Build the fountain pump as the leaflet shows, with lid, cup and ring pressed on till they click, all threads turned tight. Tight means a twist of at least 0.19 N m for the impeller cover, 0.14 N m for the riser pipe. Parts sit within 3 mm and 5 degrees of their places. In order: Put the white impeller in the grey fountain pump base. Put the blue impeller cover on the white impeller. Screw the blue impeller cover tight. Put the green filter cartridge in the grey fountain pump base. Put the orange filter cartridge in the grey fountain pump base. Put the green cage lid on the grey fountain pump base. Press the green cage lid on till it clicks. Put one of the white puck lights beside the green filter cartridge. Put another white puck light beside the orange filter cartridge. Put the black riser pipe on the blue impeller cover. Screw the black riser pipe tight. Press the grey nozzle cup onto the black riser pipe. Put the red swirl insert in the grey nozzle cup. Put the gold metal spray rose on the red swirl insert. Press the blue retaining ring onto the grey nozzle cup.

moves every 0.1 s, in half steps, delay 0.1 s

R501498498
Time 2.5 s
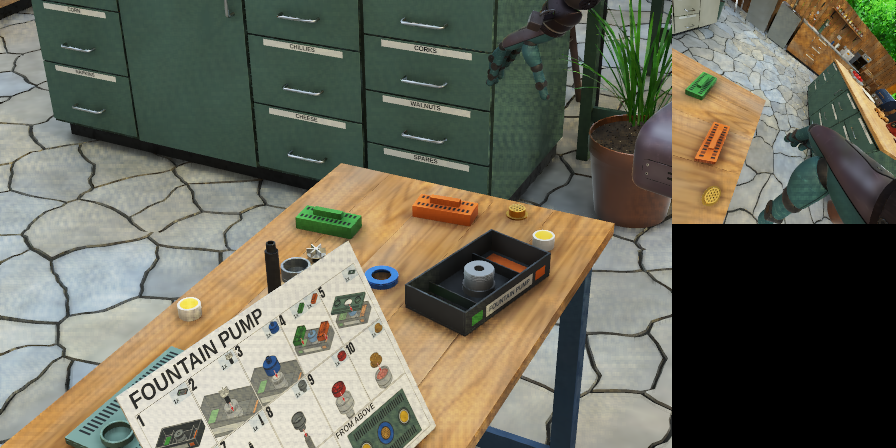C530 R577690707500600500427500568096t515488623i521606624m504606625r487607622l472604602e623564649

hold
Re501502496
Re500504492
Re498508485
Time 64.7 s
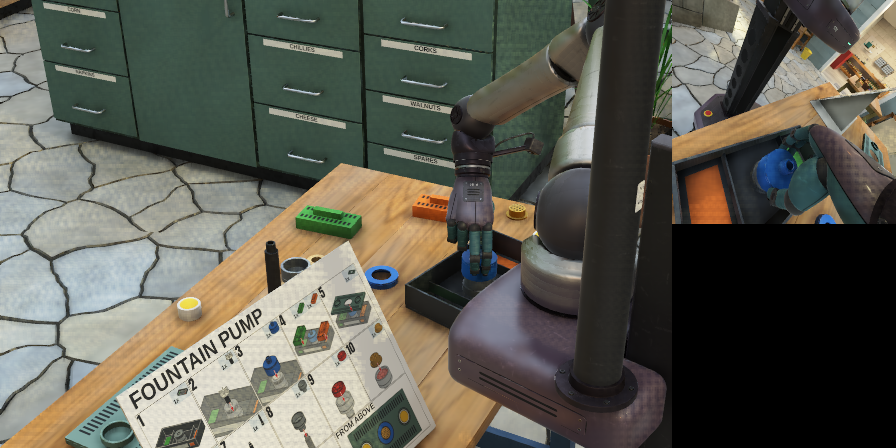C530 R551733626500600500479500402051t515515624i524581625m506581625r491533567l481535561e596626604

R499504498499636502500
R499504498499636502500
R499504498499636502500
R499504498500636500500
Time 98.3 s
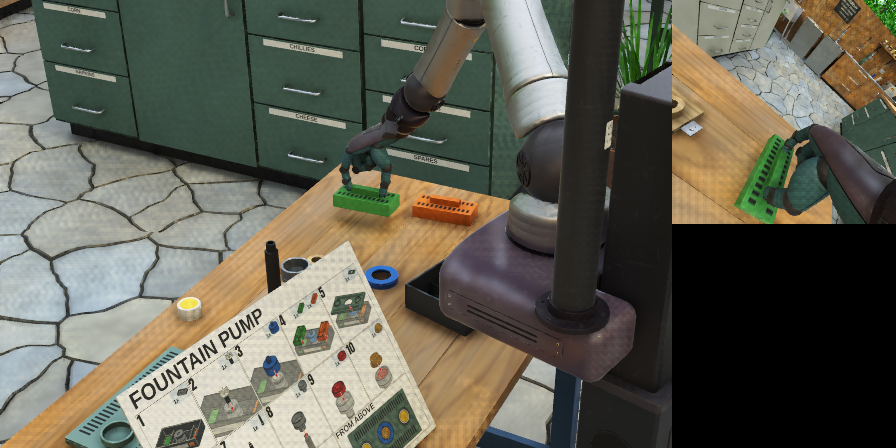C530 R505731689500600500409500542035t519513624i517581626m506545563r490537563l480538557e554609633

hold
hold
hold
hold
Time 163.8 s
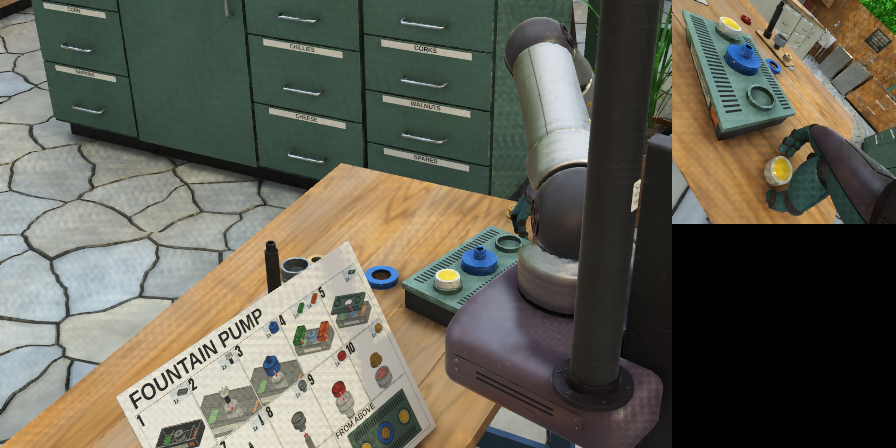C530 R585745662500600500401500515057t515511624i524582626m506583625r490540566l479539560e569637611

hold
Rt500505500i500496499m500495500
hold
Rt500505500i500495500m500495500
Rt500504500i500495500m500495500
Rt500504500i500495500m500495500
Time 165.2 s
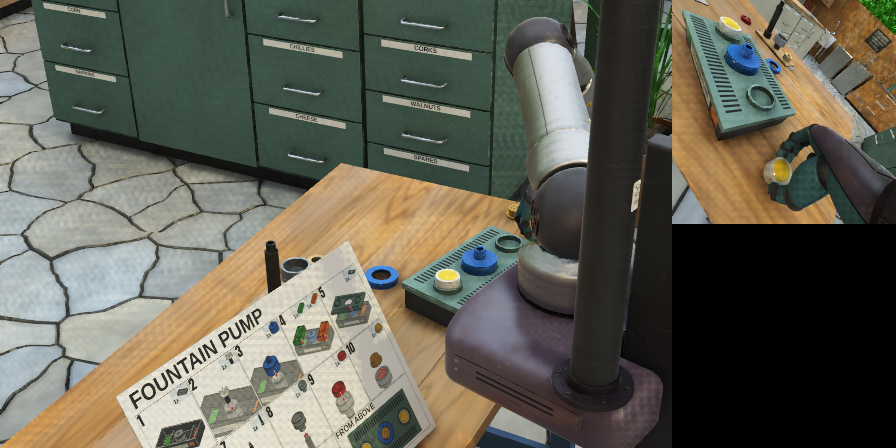C530 R585745662500600500401500515034t515521624i524569625m506570626r490540565l479539559e569637611

Rt503534488r500500497l501501497
R499486498t503534488i498481495m500481493r500500497
R499466498i498481494r500500497l500500498
R499450498r500500497l500500498
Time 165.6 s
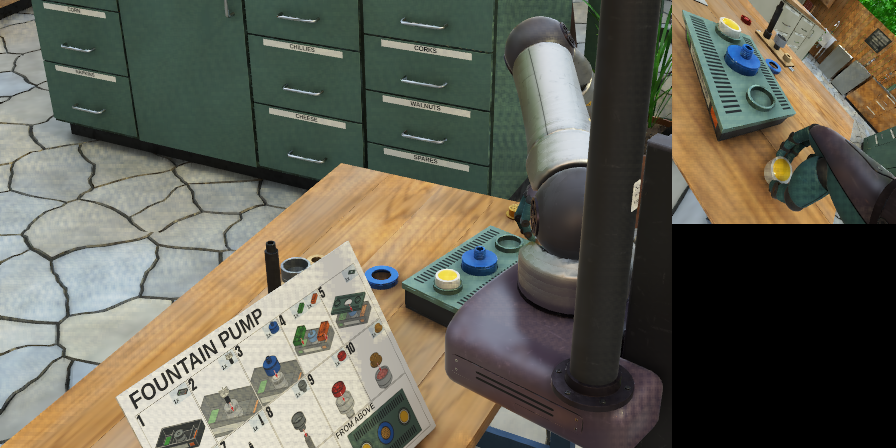C530 R585744662500600500401500515032t516523624i524569626m506570625r490540562l479540556e569636611

R501442498
R501452498t503535487i497483494r500501497l500501498
hold
R501486498
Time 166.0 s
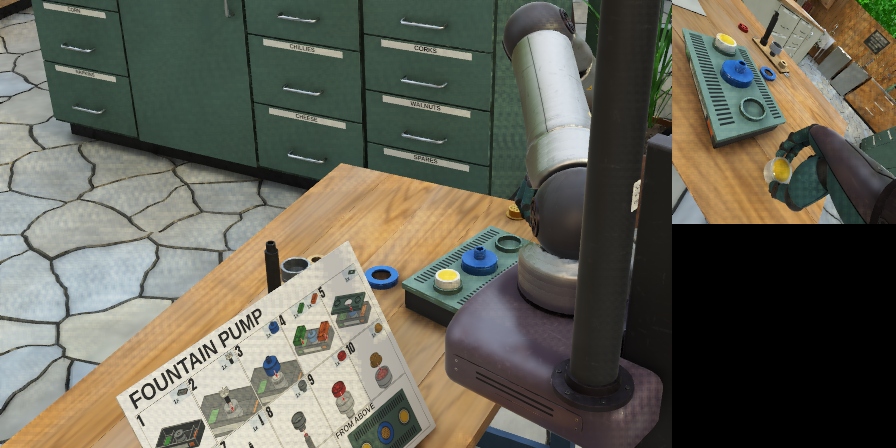C530 R585736662500600500401500515032t516522624i524568625m506569626r490541558l479540553e568630610

R501494498r499501498l500501498
hold
hold
Rr500498504l501499504
hold
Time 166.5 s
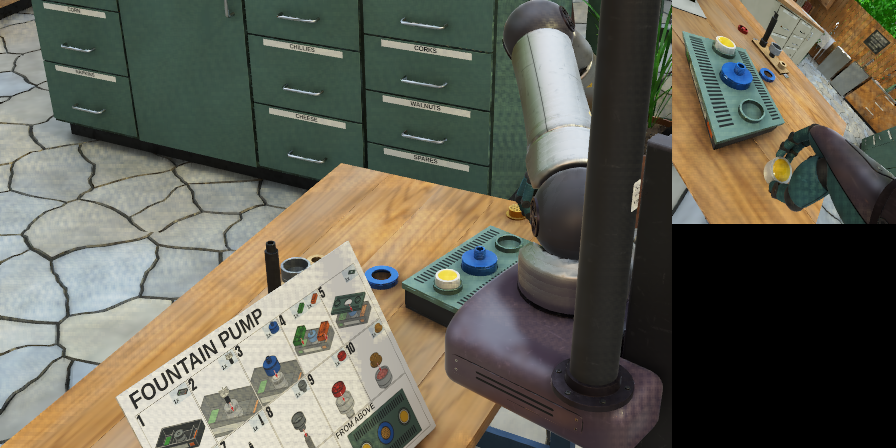C530 R585735662500600500401500515032t516522624i524568625m506569626r490541556l478541551e567629609

Rr500498504
Rr500497503l502498503
hold
Rr500497502l502498502
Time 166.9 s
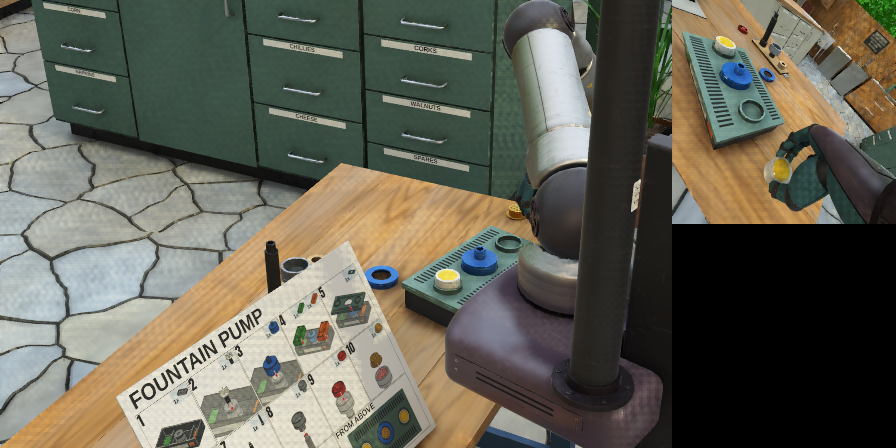C530 R585735662500600500401500515032t516522624i524568625m506569626r490539561l479539556e567629609

Rr500497503l502498502
hold
hold
R497482495
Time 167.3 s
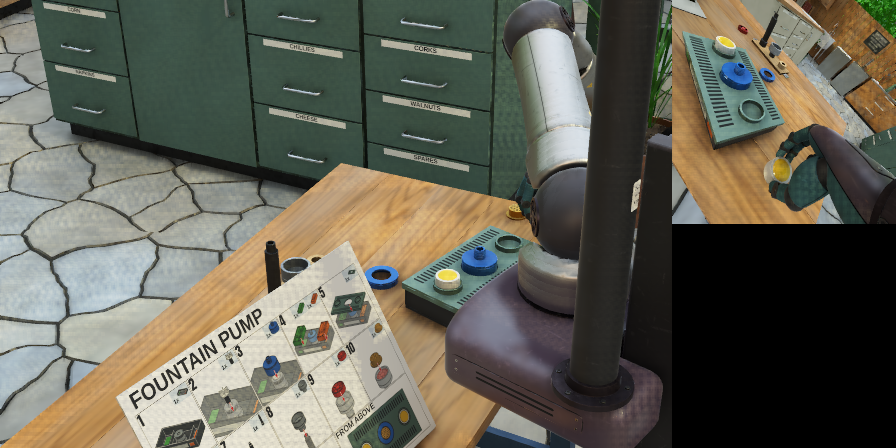C530 R585735662500600500401500515032t516522624i524568625m506569626r490535565l481536559e567629609

R493462490e484474489
R478438475502500501500e469448479
R462426458
R442430438
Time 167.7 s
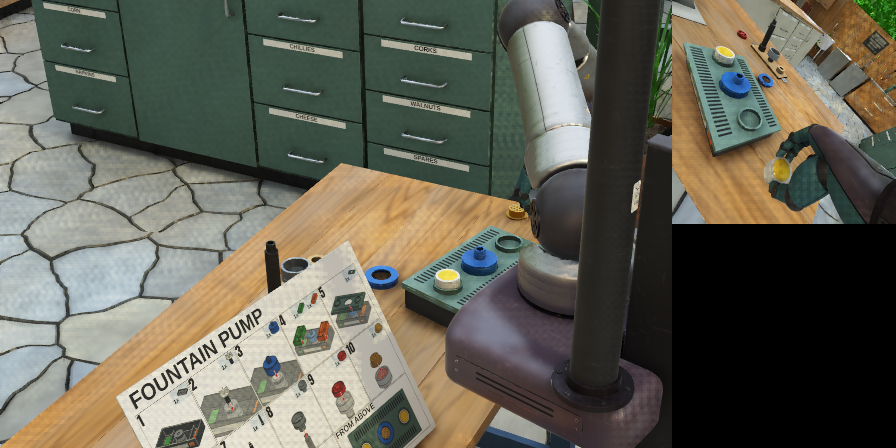C530 R583728659500600500401500515032t516522624i524568625m506569626r490535565l481536559e565625608

R430446422
R424474416e444434455
R426500421e451456466
R446520441499500502500e467482483
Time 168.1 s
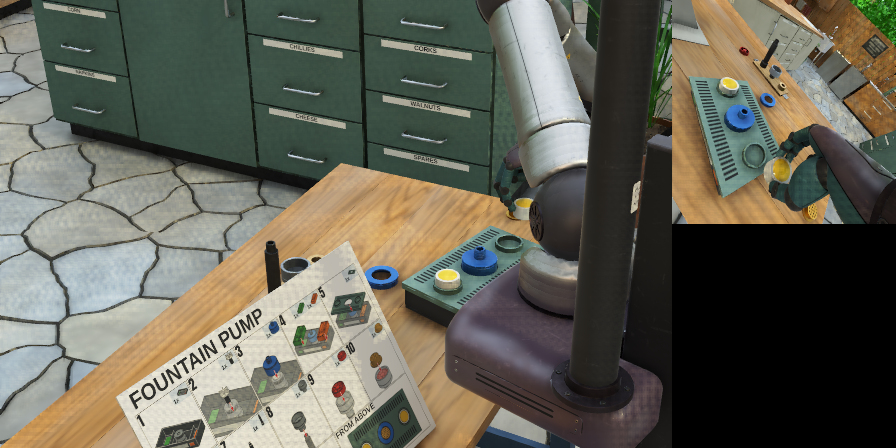C530 R571721647500600501401499515032t516522624i524568625m506569626r490535565l481536559e556611600

R467528462
R486522482
hold
hold
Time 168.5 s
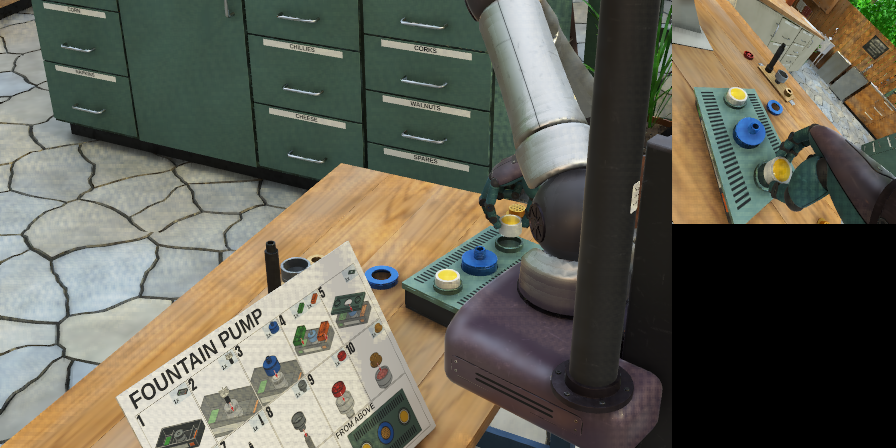C530 R566725641499600501401499515032t516522624i524568625m506569626r490535565l481536559e552609598

R499500498
hold
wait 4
R501508496502500501500
R501520496
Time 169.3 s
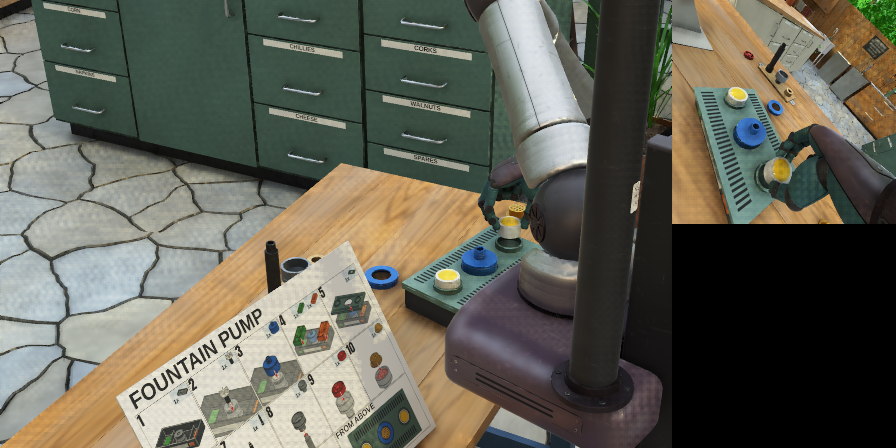C530 R565725641499600500401499515032t516522624i524568625m506569626r490535565l481536559e552610598

R501528496
R502528499
R502524499
R501520498
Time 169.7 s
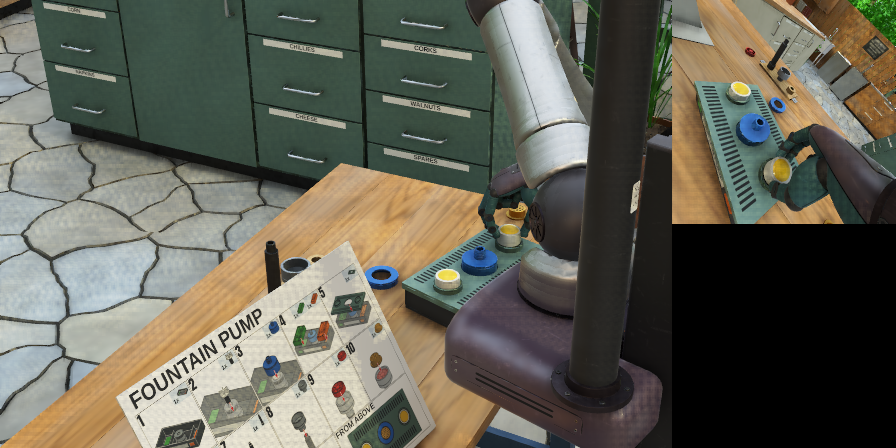C530 R565730641499600501401498515032t516522624i524568625m506569626r490535565l481536559e553612600

hold
hold
hold
hold
hold
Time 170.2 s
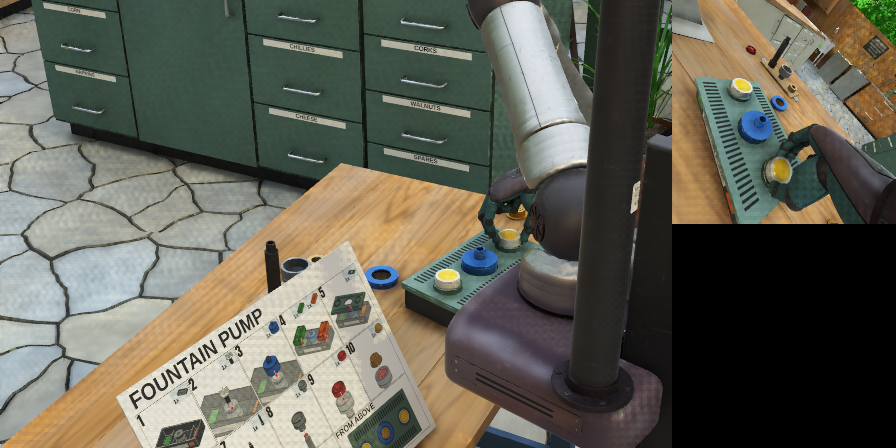C530 R565731641499600501401499515031t516523624i524568625m506569626r490535565l481536559e553613601

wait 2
Rt501518496i499491498m500490497r500499501l500499501
Rt499500500i500499500m500499500r500500499l500501500
Rt500498500i500502500m500502500r500500499l500501500
Rt500496500i500504500m500504500l500501500
Rt500492500i500511500m500510500r500501500
Rt500488500i499514500m500513500r500502500l500501500
Rt500493500i499509500m500509499
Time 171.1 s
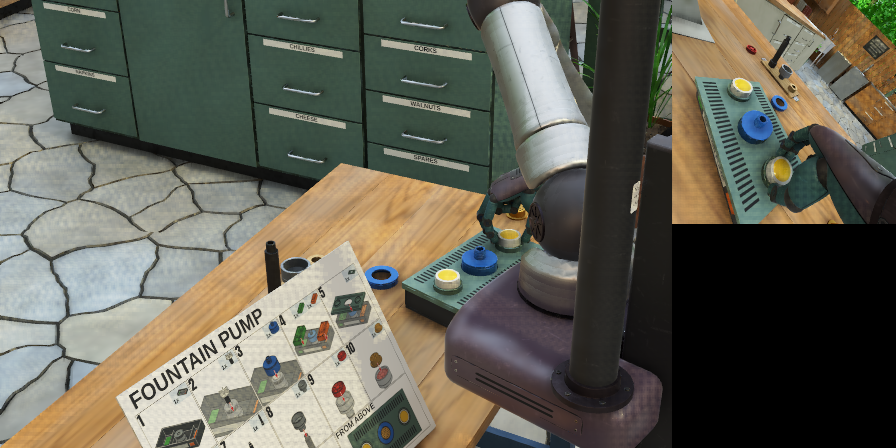C530 R565732641499600501401498515042t515517624i525573625m507574626r491535565l480536559e553614601

Rm500503499l500501500
Rt500501500r500502500l500501500
hold
R501492498
R501480498r499502500l500501501
R501464498
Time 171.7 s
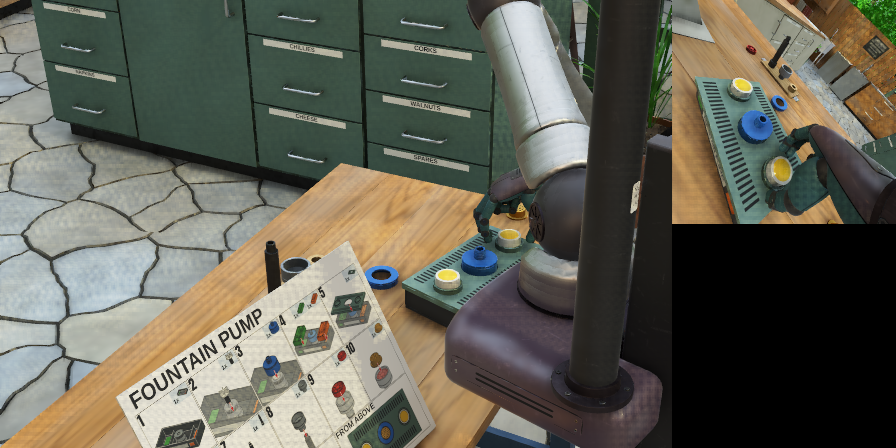C530 R565731641499600501401498515057t515511624i524583625m507582625r491538565l479538559e554613601

R501450498e489470480
R495440496r500501501
R485432494500498500500
R462428487500496500500
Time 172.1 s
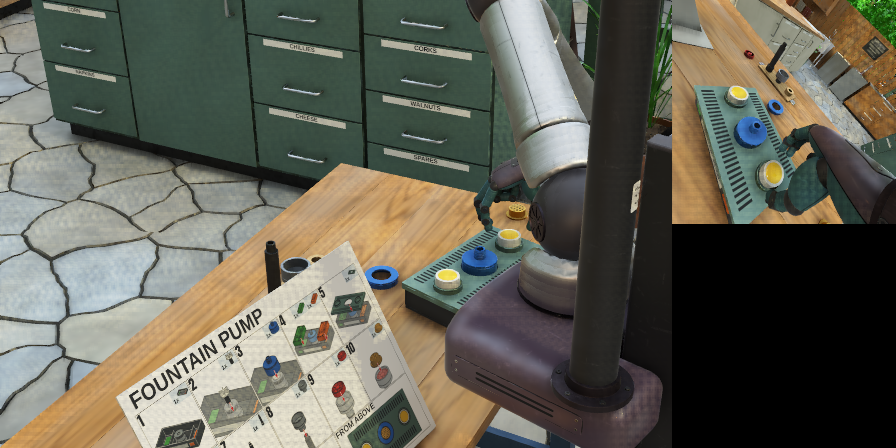C530 R565724641499600501401498515057t515511624i524583625m507582625r490540565l479539560e552609598

R433428481501494498500
R405436476501494498500e447446435
R386446470500492500500e444452432
R376458468498492499500e445458435
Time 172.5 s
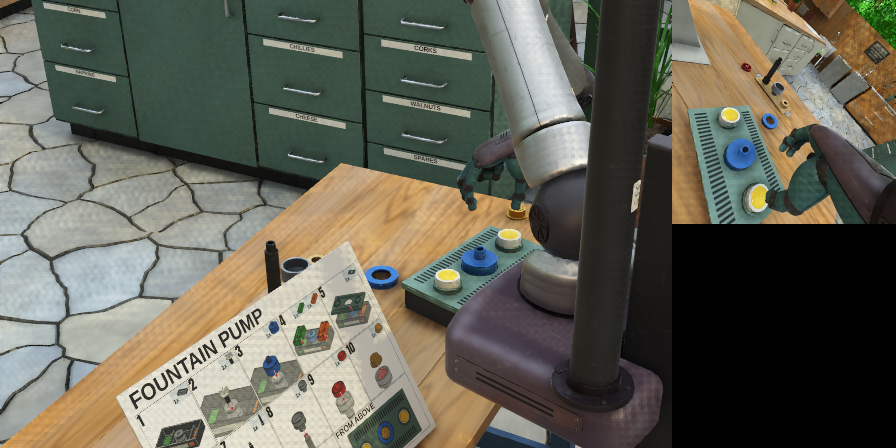C530 R556713639499600502401499512057t515511624i524583625m507582625r490540566l479539560e547599589

R374466467498492499500e451464437
R372472466500494500500e454470441
R372478466500494500500e457476444
R372482466500494500500e459480447
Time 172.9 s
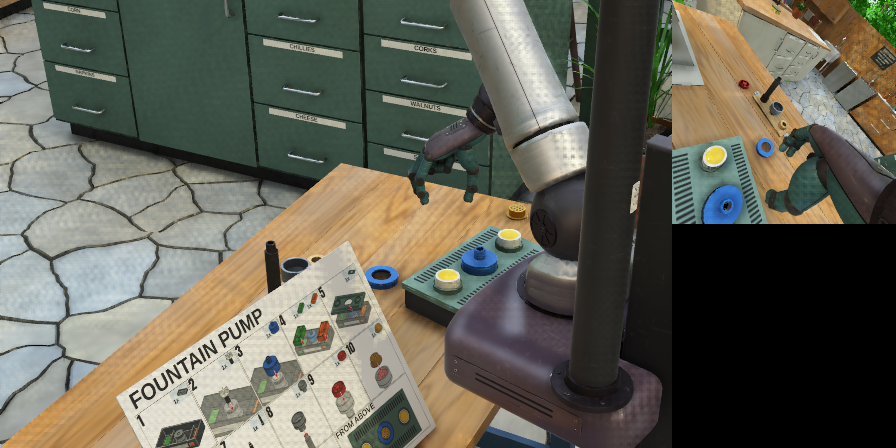C530 R534707633500600501400500508057t515511624i524583625m507582625r490540566l479539560e538593578

R372486466500492500500e462488452
R370488466500492500500e462492456
R370490468500492500500e461496460
R370492468499492502500e460500464
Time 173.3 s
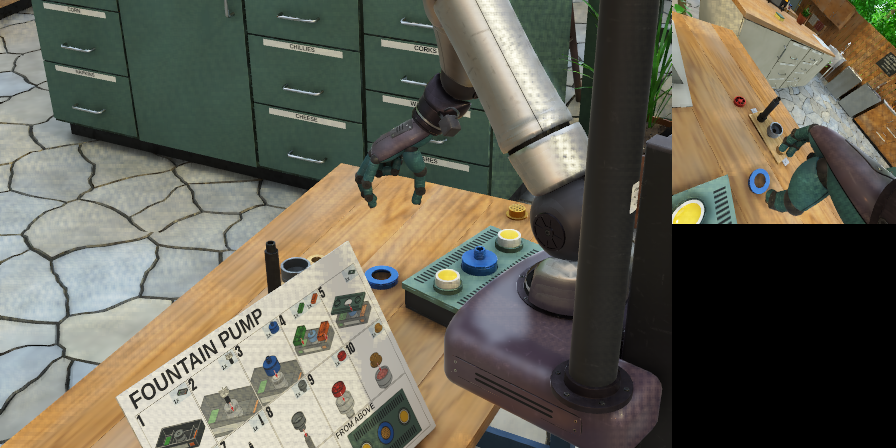C530 R513704628500600501400500503057t515511624i524583625m507582625r490540566l479539560e531590569

R370496468499492502500
R372500466500494500500
R372504466500494500500
R376508468500494500500
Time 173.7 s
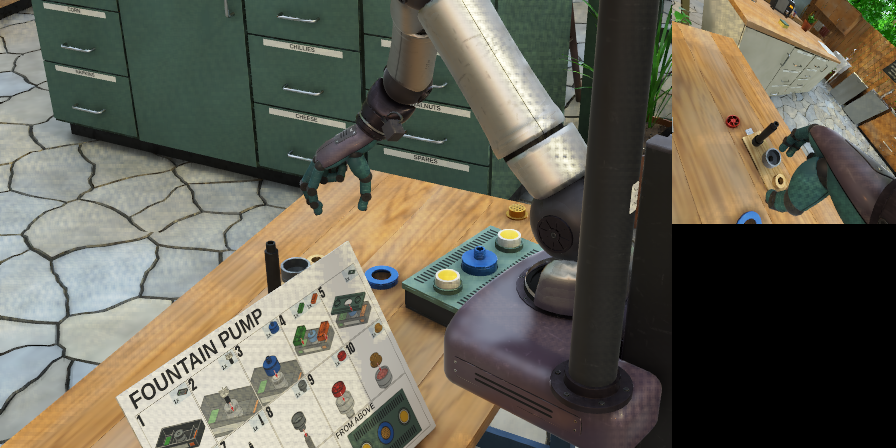C530 R490703622500600500400500499057t515511624i524583625m507582625r490540566l479539560e525591563

R379514471499492502500e452528485
R399518474e453530489
R427522480e462528496
R456520488e477518500
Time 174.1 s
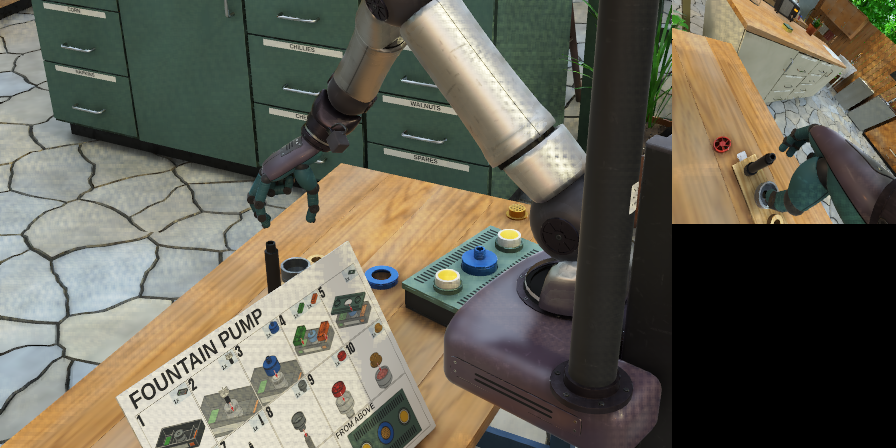C530 R470706617500600500400500495057t515511624i524583625m507582625r490540566l479539560e517595560

hold
hold
hold
hold
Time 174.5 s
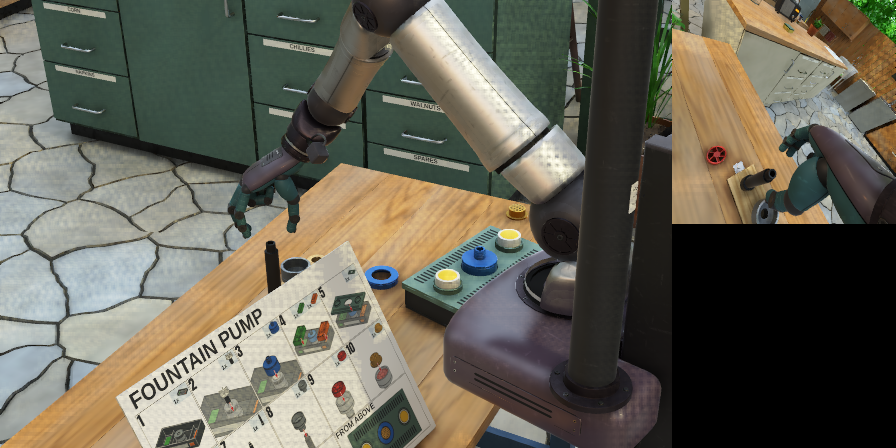C530 R464708615500600500400500495057t515511624i524583625m507582625r490540566l479539560e514597560

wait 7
R504498501
hold
hold
R504518501t500505500i500495500m500495500
R504540501
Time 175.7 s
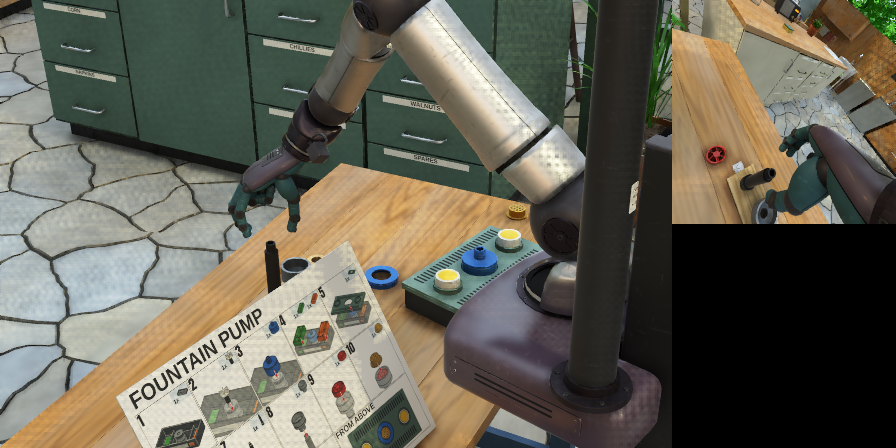C530 R464708615500600500400500495057t515511625i524583625m507582625r490540566l479539560e514597560

R504562501t500505500i500495500m500495500
R504572501t500504500i500495500m500495500
R504564501t500504500i500495500m500496500
R502550499t500504500
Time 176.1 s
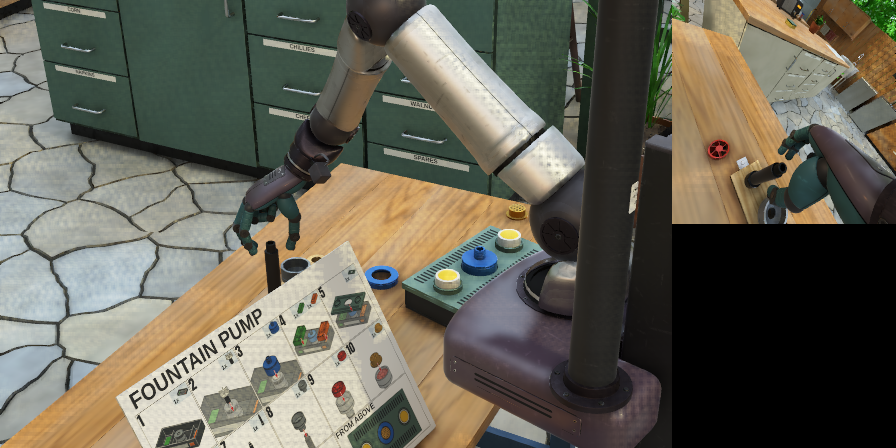C530 R464719616500600500400500495044t515517625i524576625m507575625r490540566l479539560e512601564

R502530501t500508499i500496500m500497500r500500499l500500499
R502514499t500502500i500499500m500499500r500501500l499500500
Ri500501500r500500501l500500501
Rr500500501l500500501
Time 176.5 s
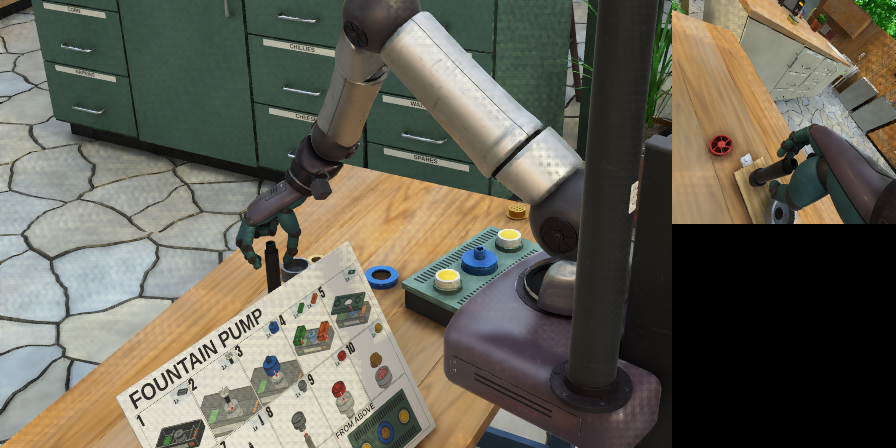C530 R464724616500600500400500495035t515522624i524572625m507573625r490540566l478539559e511605567

Ri500501500l501500500
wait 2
Rt500505500i500495500m500495500
hold
Rt500505500i500495500m500495500
Rt500505500i500495500m500495500
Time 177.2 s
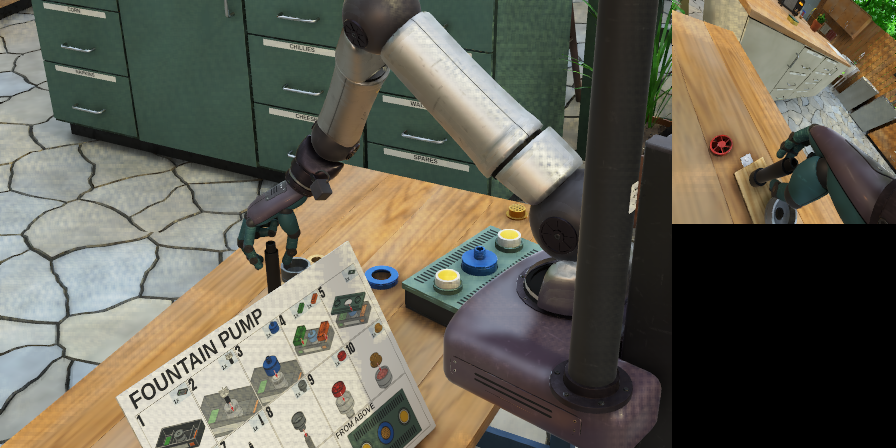C530 R464724616500600500400500495029t515525625i524569625m507569625r490540567l479539560e511605567

Rt500504500i500495500m500495500
Rt499504500i500495500m500495500
Rt499504500i500495500m500495500
Rt500505500i500495500m500495500
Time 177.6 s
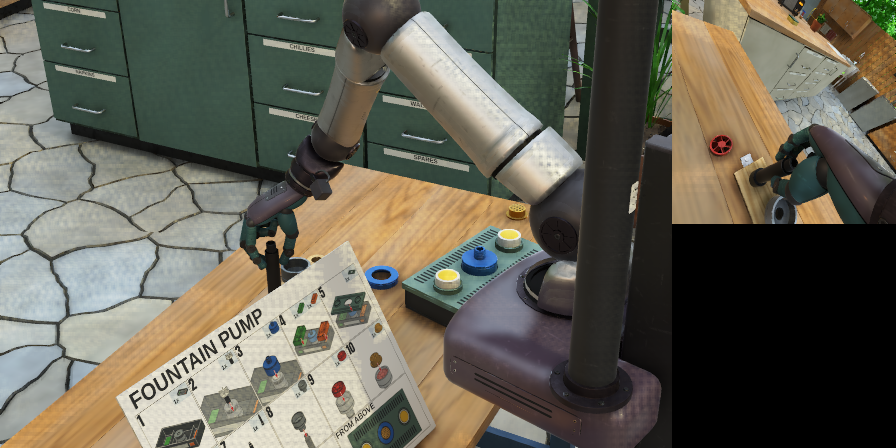C530 R464724616500600500400500495019t515529625i524564626m507563625r490540567l479539560e511605567

Rt500502500i500499500m500499500
Rt501513496i499495498m499495497r500500498l500500499
Rt503525491i498489496m499490495r500500497l500500497
Rt504531486i497485494m499486493r500500497
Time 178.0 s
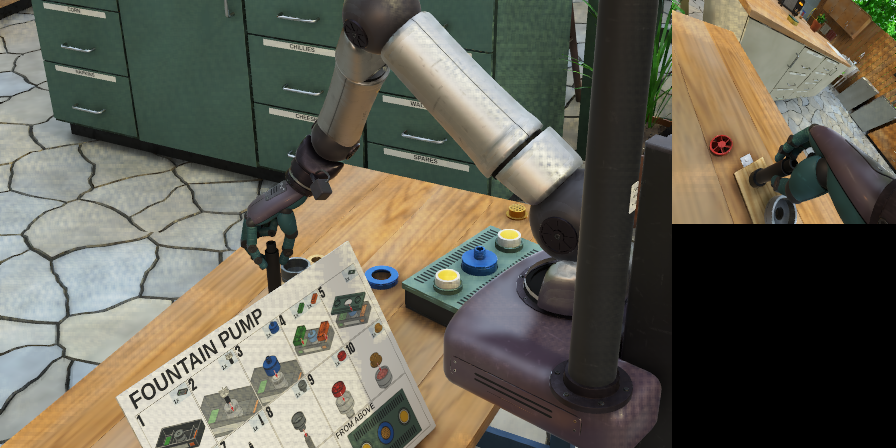C530 R464724616500600500400500495016t515531625i524562626m506562625r490540566l479539559e511605567

R502490501t503529487r500500497l501500497e494500492
R502478501t503529488i497483494m500485493r500500497l501501497
R502464499t502528488r500500497
R502456499r500500497l500500498
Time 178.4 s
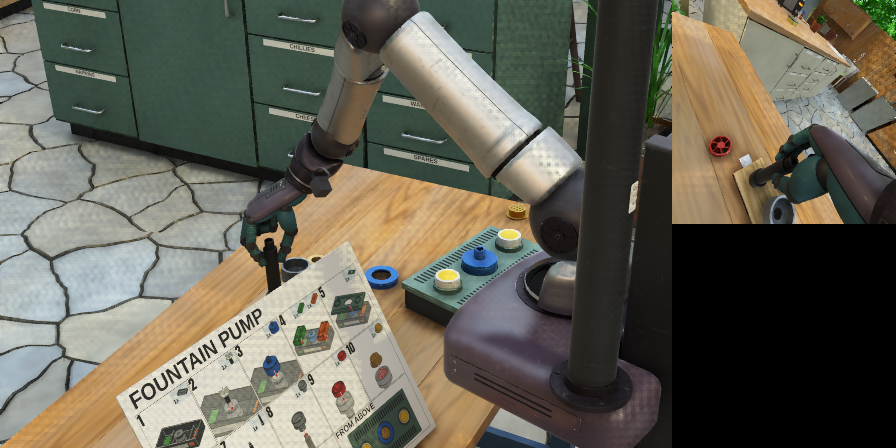C530 R464722616500600500400500495014t516533624i523562626m507562625r490540562l479540555e510605566

R502452501r500500497l500500498
R502452501
R502462499
R502476499m498485493r500501498l500501498
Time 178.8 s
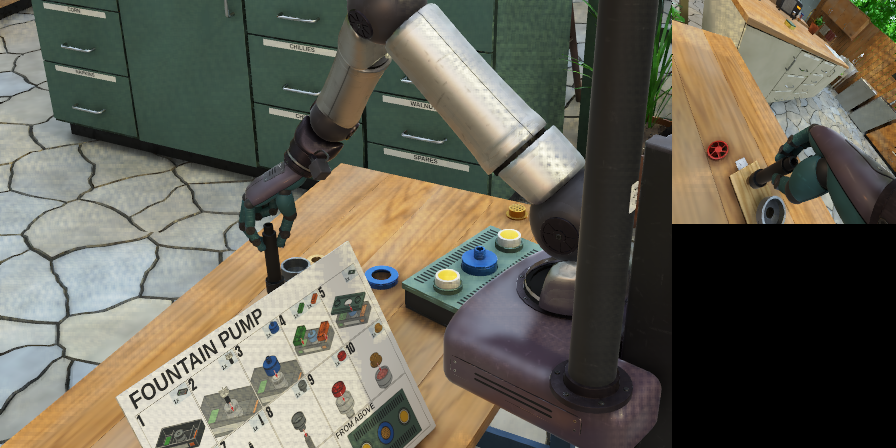C530 R464714616500600500400500495014t516533624i523562626m507562625r490540559l479540553e513600563

hold
hold
Rt501529488r499501499l500501499
hold
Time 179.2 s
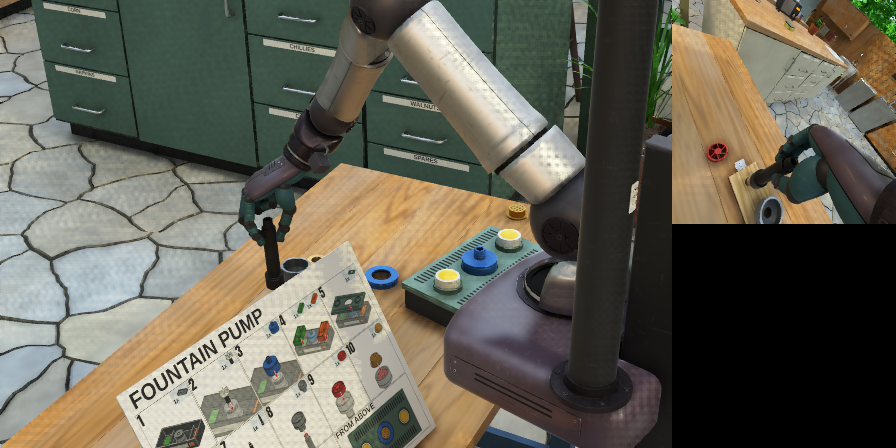C530 R464713616500600500400500495014t516533624i523562626m505561625r490541557l479541551e513599562

Rr500498504l501499504
Rr500498504
hold
Rr500498503l501498503
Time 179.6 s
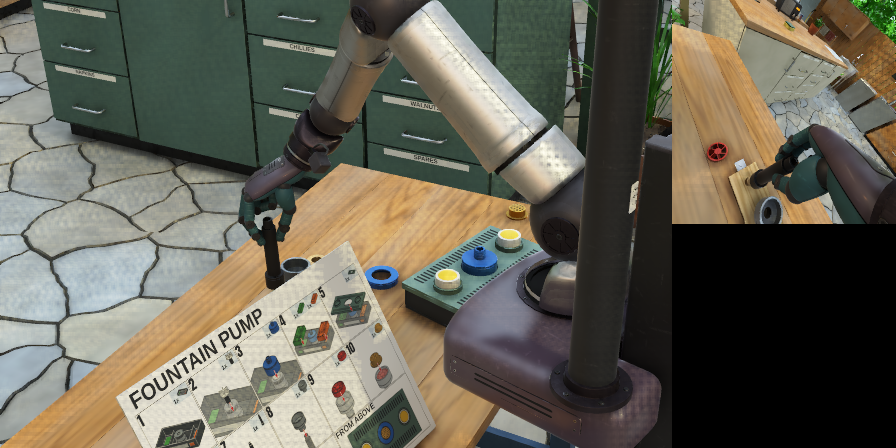C530 R464713616500600500400500495014t515533624i523562626m505561625r490539560l479540555e513599562

Rr500497502l502498502
Rr500497502l502498502
Rt503529488r500497502l502498502
hold
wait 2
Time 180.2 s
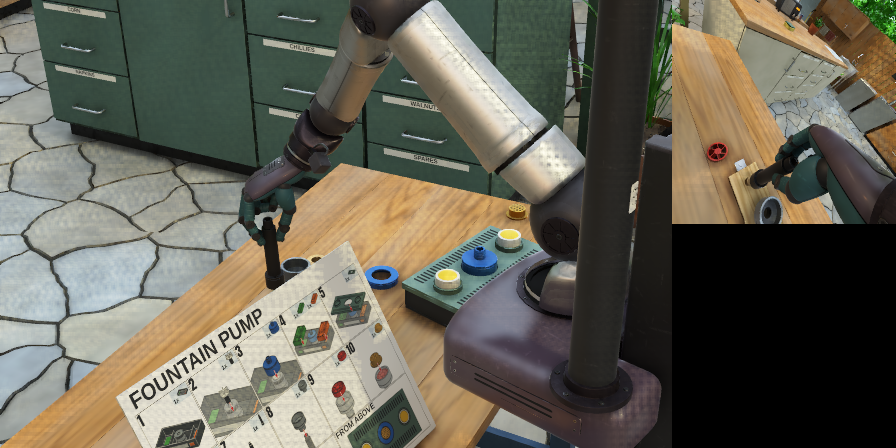C530 R464713616500600500400500495014t515533624i523562626m505561625r490535564l481536558e513599562

R508488500500494500500
R515476500500486500500
R532460505500474500500
R550452506500466500500
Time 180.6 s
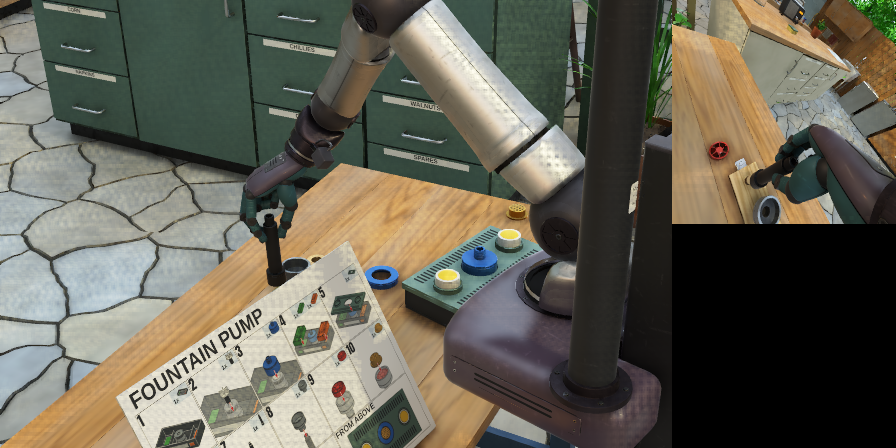C530 R465710616500600500401500490014t515533624i523562626m505561625r491535565l481536558e514598562

R569452507500458500500
R581456508498454499500e528490518
R587464508498452499500e527496524
R589468510498452499500e526498526
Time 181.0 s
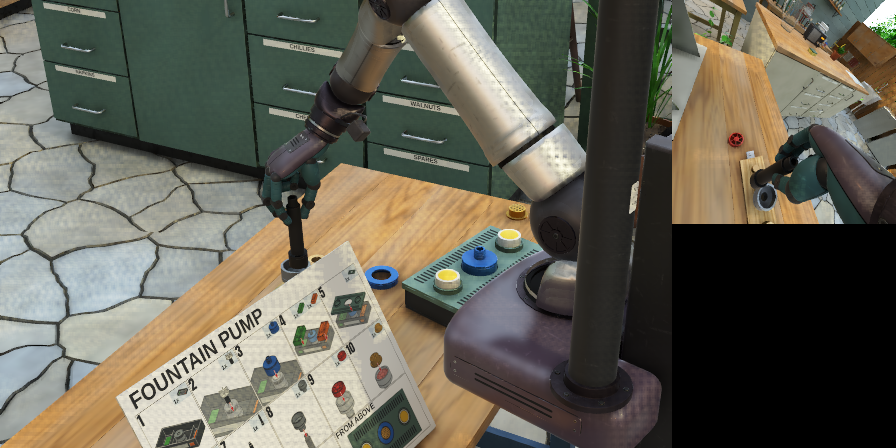C530 R476703617500600500406500466014t515533624i523562626m505561625r491535565l481536558e519595564

R593472509498452501500e525500530
R593476509498452501500
R593482509498452499500
R593484509498452499500
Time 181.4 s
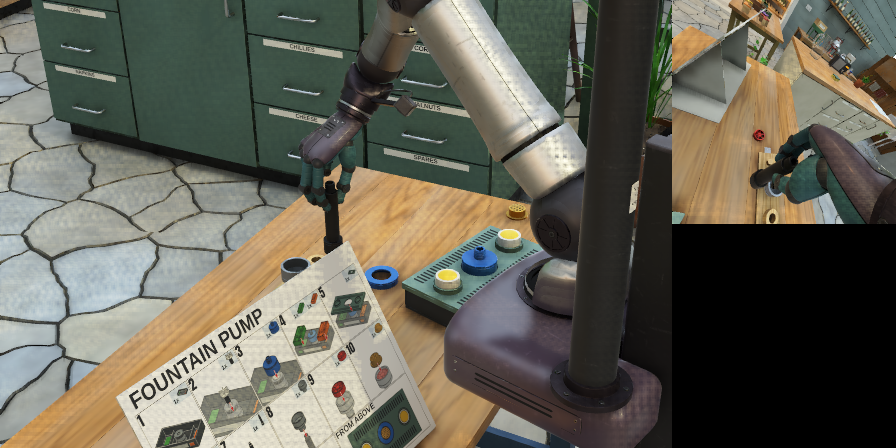C530 R492698619499600499419499441014t515533624i523562626m505561625r491535565l481536558e524595569

R595488510498452499500
R595488510498452499500
R595490508498452499500
R595492508498452499500e514510523
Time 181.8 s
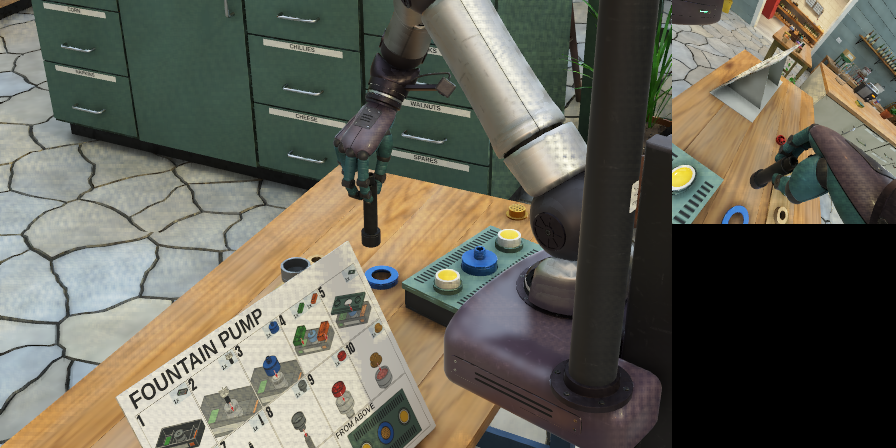C530 R507696621500600499439499421014t515533624i523562626m505561625r491535565l481536558e528595574

R595494508498452499500
R593498509499452498500e523508523
R593498509501452498500e541500526
R593500509501452498500e555494528
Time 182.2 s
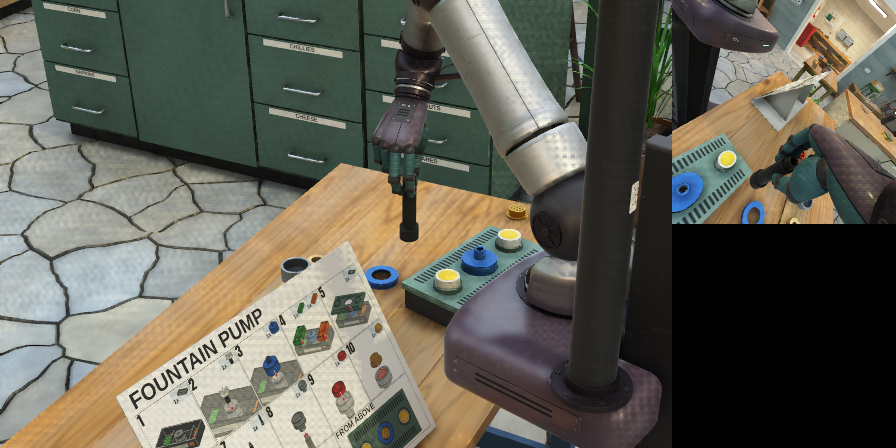C530 R523696623500600498464498407014t515533624i523562626m505561625r491535565l481536558e531596578

R595502510500452500500e561492527
R595506508498452499500e577492530
R591512509498454499500e601492532
R583514507499458498500e618496533
